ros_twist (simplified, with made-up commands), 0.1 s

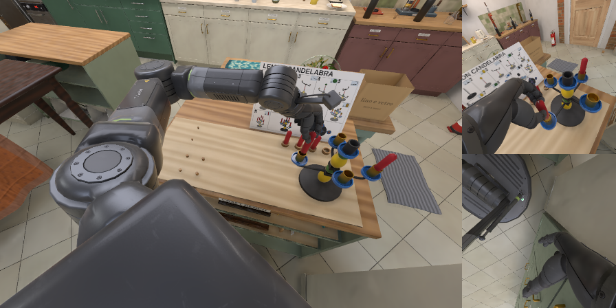R 38 -296 735, -86 -17 -48, 50 -9 -86, 96, tips 15 -12 123, 24 105 124, 6 106 125, -10 40 66, -21 39 60. L 456 121 1075, 4 -37 -93, -100 -2 -4, 14, tips 15 -33 123, 24 -63 125, 6 -62 125, -10 -43 56, -22 -41 51. Base. Head 44 53. Camera 44 52 1452, 43 42 -80, 69 -72 0

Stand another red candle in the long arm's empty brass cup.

right_twist: {linear: {x: 0.000, y: 0.000, z: 0.000}, angular: {x: 0.00, y: 0.00, z: 0.00}}
right_gripper: {position: 0.096}
right_thumb: {thumb_x: 0.000, thumb_y: 0.000, thumb_z: 0.000}
right_index: {index_x: 0.000, index_y: 0.000, index_z: 0.000}
right_middle: {middle_x: 0.000, middle_y: 0.000, middle_z: 0.000}
right_ring: {ring_x: 0.000, ring_y: 0.000, ring_z: 0.000}
right_little: {little_x: 0.000, little_y: 0.000, little_z: 0.000}
left_twist: {linear: {x: -0.001, y: -0.003, z: -0.040}, angular: {x: 0.00, y: 0.00, z: 0.00}}
left_gripper: {position: 0.000}
left_thumb: {thumb_x: 0.000, thumb_y: 0.000, thumb_z: 0.000}
left_index: {index_x: 0.000, index_y: 0.000, index_z: 0.000}
left_middle: {middle_x: 0.000, middle_y: 0.000, middle_z: 0.000}
left_ring: {ring_x: 0.000, ring_y: 0.000, ring_z: 0.000}
left_little: {little_x: 0.000, little_y: 0.000, little_z: 0.000}
cmd_vel: {linear: {x: 0.000, y: 0.000}, angular: {z: 0.00}}
head: {pan: 0.00, tilt: 0.00}
